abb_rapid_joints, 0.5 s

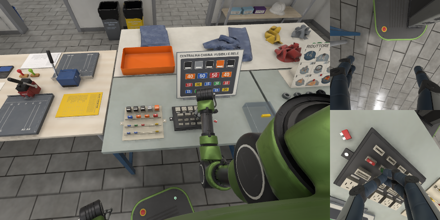R joints 21 4 102 -18 -81 -140, 483 -391 860, -5 16 -99, -47 87 16, 0, tips 0 -4 144, 12 4 146, -12 3 145. L joints 10 -38 111 -12 -108 -16, 129 253 720, 4 2 -100, -99 11 -4, 126, tips 0 75 145, 12 -74 147, -12 -74 147. Torso joints 662. Base. Head -21 56. Camera 97 -25 1655, 52 -20 -83, -35 -94 0
T_ROB_R: MoveAbsJ [20.7,4.4,101.9,-18.5,-81.3,-139.8], vmax, fine, tool0;
T_ROB_R: g_MoveTo 0.0;
T_ROB_R: Set_thumb [0.0,-3.6,143.7];
T_ROB_R: Set_index [11.5,4.4,145.6];
T_ROB_R: Set_middle [-11.5,2.5,145.1];
T_ROB_L: MoveAbsJ [10.1,-38.3,110.5,-11.9,-108.4,-16.1], vmax, fine, tool0;
T_ROB_L: g_MoveTo 126.1;
T_ROB_L: Set_thumb [0.0,75.2,145.4];
T_ROB_L: Set_index [11.5,-74.1,146.5];
T_ROB_L: Set_middle [-11.5,-74.1,146.5];
Set_torso [661.8];
Set_base [0.0,0.0,0.0];
Set_head [-20.7,56.2];

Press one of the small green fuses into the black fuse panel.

T_ROB_R: MoveAbsJ [20.7,4.0,100.1,-18.5,-79.4,-139.2], vmax, fine, tool0;
T_ROB_R: g_MoveTo 0.4;
T_ROB_R: Set_thumb [0.0,14.1,133.7];
T_ROB_R: Set_index [11.5,-11.1,137.9];
T_ROB_R: Set_middle [-11.5,-10.9,138.4];
T_ROB_L: MoveAbsJ [9.8,-38.2,110.6,-11.8,-108.5,-15.8], vmax, fine, tool0;
Set_head [-20.7,56.3];
